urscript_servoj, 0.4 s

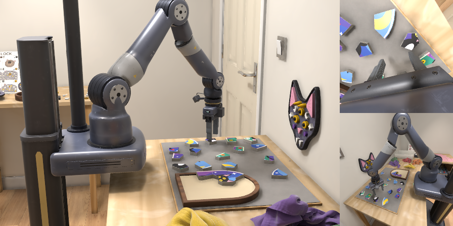R joints -30 51 86 0 42 -117, 466 238 70, 0 -1 -100, 53 85 -1, 67. Torso joints 537. Base. Camera 89 -1400 611, 12 96 -26, 99 -13 -1
servoj([-0.5319, 0.8978, 1.5060, -0.0073, 0.7400, -2.0459])
rq_move(100)
set_torso([0.537])
set_base([0.000, 0.000, 0.0000])

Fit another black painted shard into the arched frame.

servoj([-0.6125, 0.9891, 1.3842, 0.0000, 0.7606, -2.1505])
set_base([0.000, 0.000, 0.0001])
